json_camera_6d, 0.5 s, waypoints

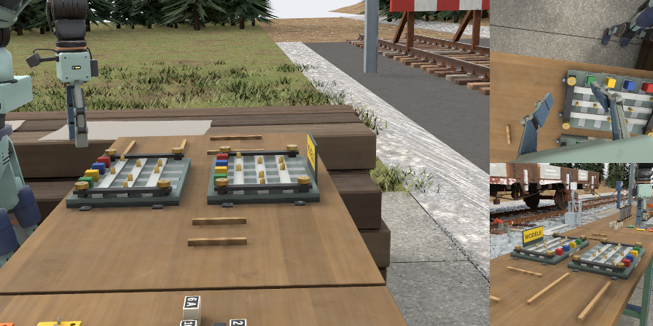R -368 -61 1460, 1 97 22, -38 -20 90, 89. Base. Camera 439, -2 -97 -24
{"arm": {"position": [-0.368, -0.061, 1.460], "rotation": [-0.924, 0.098, -0.369, -0.381, -0.202, 0.902], "gripper": 0.089}, "base": [0.000, 0.000, 0.000]}

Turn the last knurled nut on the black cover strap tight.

{"arm": {"position": [-0.368, -0.097, 1.452], "rotation": [-0.924, 0.097, -0.370, -0.382, -0.206, 0.901], "gripper": 0.089}, "base": [0.000, 0.000, 0.000]}
